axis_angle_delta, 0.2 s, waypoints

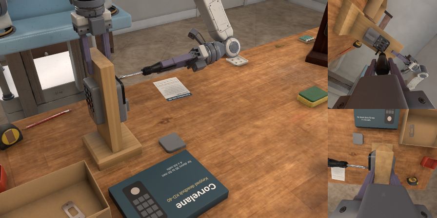R 708 10 285, 0 0 -100, 1 -100 0, 35. L 694 203 221, -1 -100 -1, 65 -1 76, 33. Camera 1365 -194 649, -69 41 -60, 52 86 -1

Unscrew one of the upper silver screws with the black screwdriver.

right position: 0.0 0.2 -0.6; rotation: 0.07 0.24 -0.97 0.5; gripper: 2.5
left position: -0.1 -0.2 -0.2; rotation: 0.00 1.00 0.02 42.7; gripper: 2.3
